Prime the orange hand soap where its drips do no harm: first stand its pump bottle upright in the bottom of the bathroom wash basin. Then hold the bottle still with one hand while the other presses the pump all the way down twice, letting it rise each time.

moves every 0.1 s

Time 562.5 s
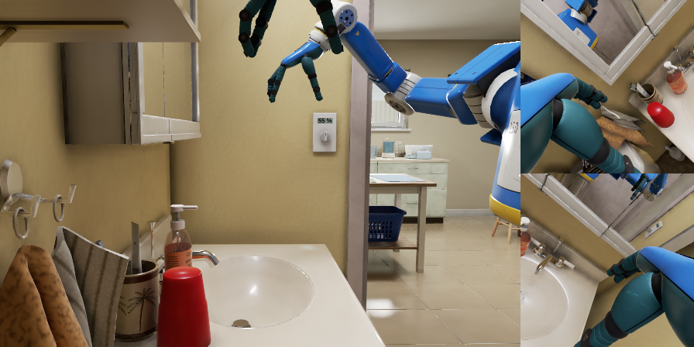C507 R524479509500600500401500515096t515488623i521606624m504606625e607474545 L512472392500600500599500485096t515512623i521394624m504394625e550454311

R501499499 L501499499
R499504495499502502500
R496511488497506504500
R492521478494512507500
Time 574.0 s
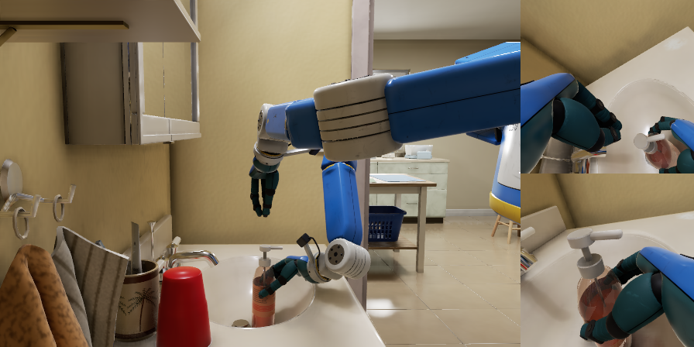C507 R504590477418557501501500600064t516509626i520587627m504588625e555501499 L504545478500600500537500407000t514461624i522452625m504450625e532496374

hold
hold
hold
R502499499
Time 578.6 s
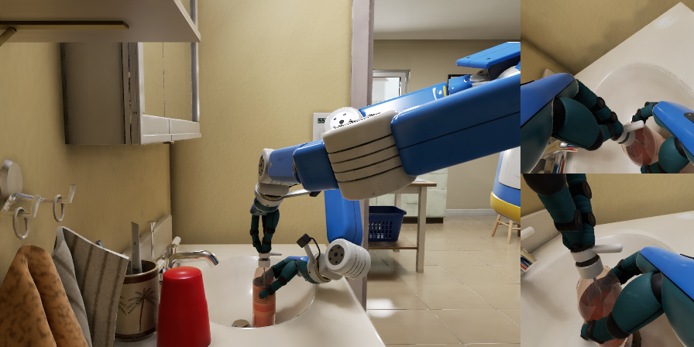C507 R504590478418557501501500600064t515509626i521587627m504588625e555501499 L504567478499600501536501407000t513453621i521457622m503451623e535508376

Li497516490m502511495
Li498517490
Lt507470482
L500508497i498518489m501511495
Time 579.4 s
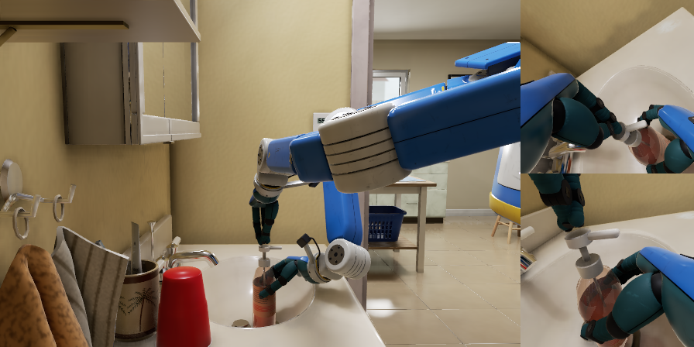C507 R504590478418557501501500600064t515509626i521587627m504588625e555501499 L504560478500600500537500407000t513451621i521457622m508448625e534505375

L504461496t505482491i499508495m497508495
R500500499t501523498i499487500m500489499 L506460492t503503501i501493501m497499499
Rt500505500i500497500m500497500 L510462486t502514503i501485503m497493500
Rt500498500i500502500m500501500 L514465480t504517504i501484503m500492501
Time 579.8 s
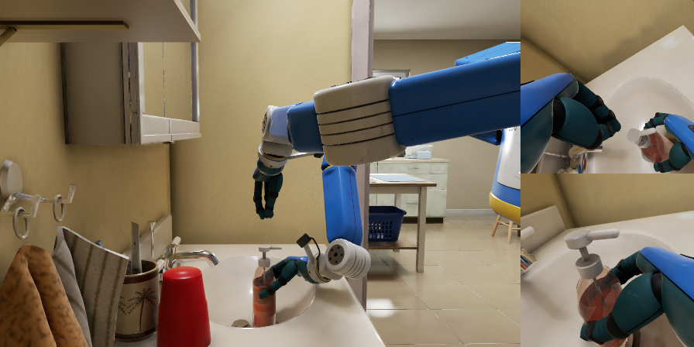C507 R504590478418557501501500600066t515508626i521588627m504589625e555501499 L507545474500600500537500407000t511452620i521453622m504444625e531497370

Rt500497500i500504500m500504500 L517469475t503517504i501485503m500492500
Rt500493500i500505500m500509500 L519470473t504516503i501486503m500493500
Rt500485499i500512499m500516500 L520471471i500493501
Rt500486498i500512498m500512500 L520472471t500507500i500494500m500494500
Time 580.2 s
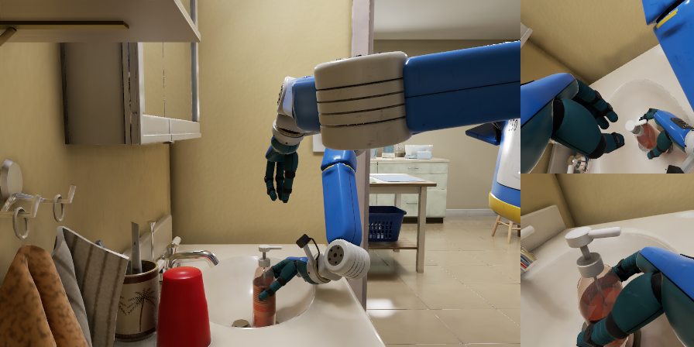C507 R504591477418557501501500600087t515497625i521597626m504601625e555501499 L514533463499600501537501407019t515470624i522436626m504436625e529492359

Ri500508499m500506500 L520472472
R504497500i500503499 L519474474t500506500i500495499m500495500e500483477
R511491500 L515479479i500496500e501487480
R519483500t500499500 L511485485t500505500i500495500m500495500
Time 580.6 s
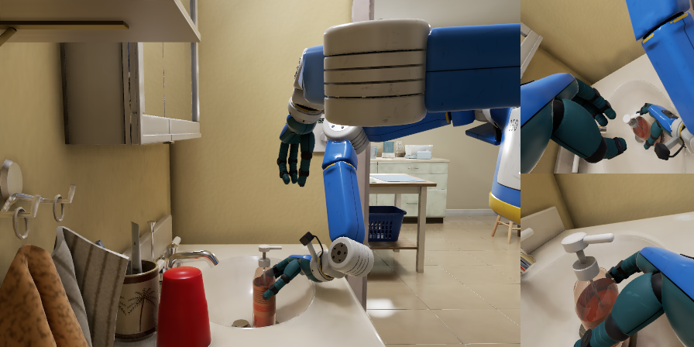C507 R506588477418557501501500600096t515491624i521600626m504604625e555501500 L520523453499600500537501407030t515476624i521431625m504430625e529486348

R527476500i500503499 L506492493
R533471500 Lt500505500i500495500m500495500
R535466500e501479511 L501499500
R534462500e497471503 Lt500506500i500495500m500495500
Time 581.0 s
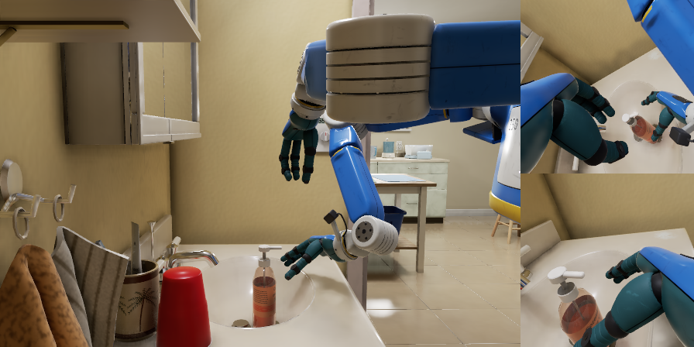C507 R519576477418558500501500600096t515490624i521600626m504604625e556493504 L521522453500600500537500407040t515480624i522426625m504425625e529486347

R534459499e495466498
R530459499e494463494 Lt500506500i500495500m500495500
R523468499e496472494 Le500503501
R515478500e497479494 L501499499
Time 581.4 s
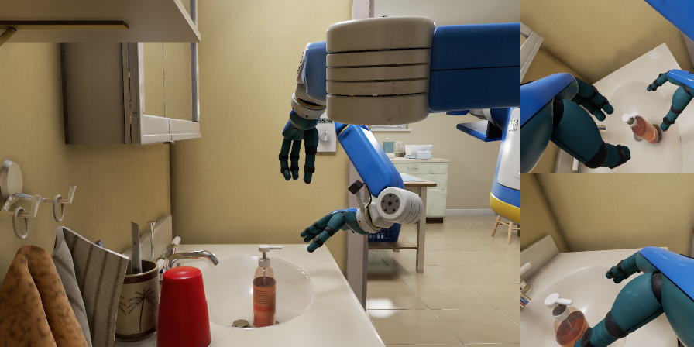C507 R530562477418557500501500600096t515490624i521601626m504604625e554480503 L521522452500600500537500407051t514486624i522421625m504420625e529486347

R507490500
hold
hold
hold
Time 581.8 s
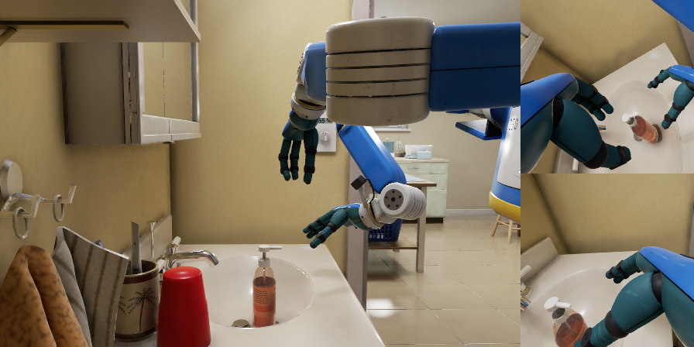C507 R531561477418557501501500600096t515490624i521601626m504604625e554477502 L521522452500600500537500407052t514487624i522420625m504420625e530486347

hold
R502499499
hold
hold
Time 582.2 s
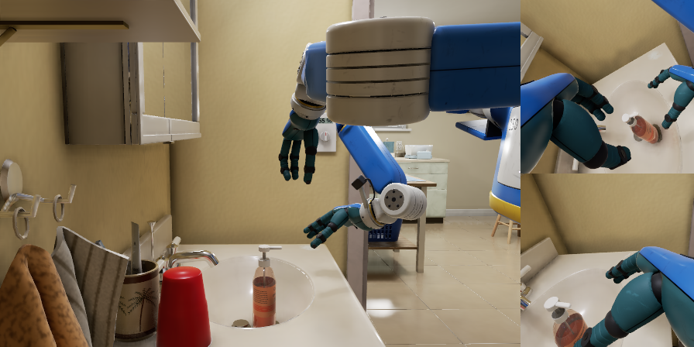C507 R531561477418557501501500600096t515490624i521601626m504604625e554477502 L521522452500600500537500407052t514487624i522420625m504420625e530486347

hold
hold
hold
hold
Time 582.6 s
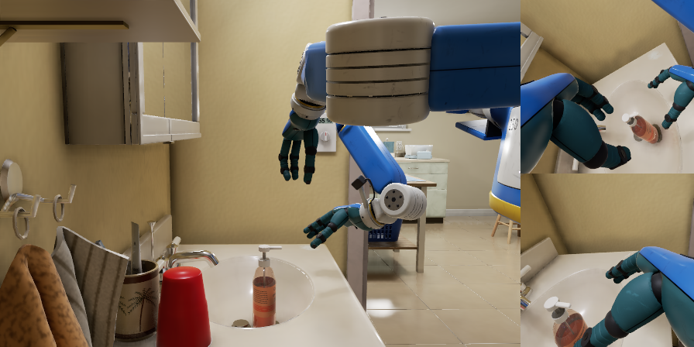C507 R531561477418557501501500600096t515490624i521601626m504604625e554477502 L521522452500600500537500407052t514487624i522420625m504420625e530486347

hold
hold
hold
hold
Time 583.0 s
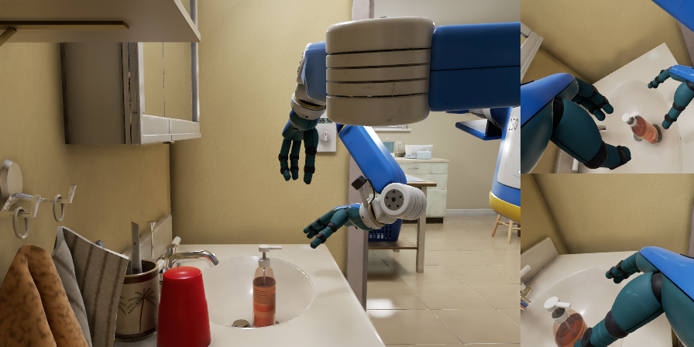C507 R531561477418557501501500600096t515490624i521601626m504604625e554477502 L521522452500600500537500407052t514487624i522420625m504420625e529486347

hold
hold
hold
hold
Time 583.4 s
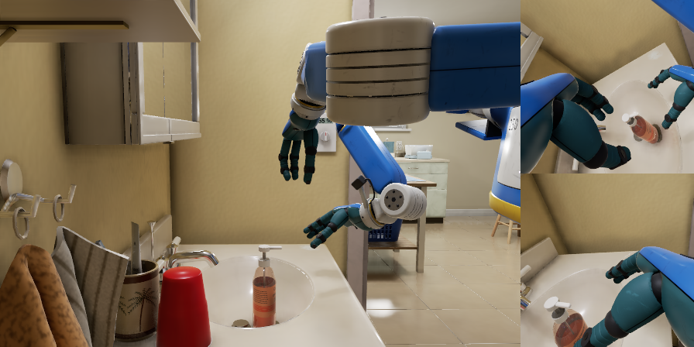C507 R531561477418557501501500600096t515490624i521601626m504604625e554477502 L521522452500600500537500407052t514487624i522420625m504420625e529486347

done
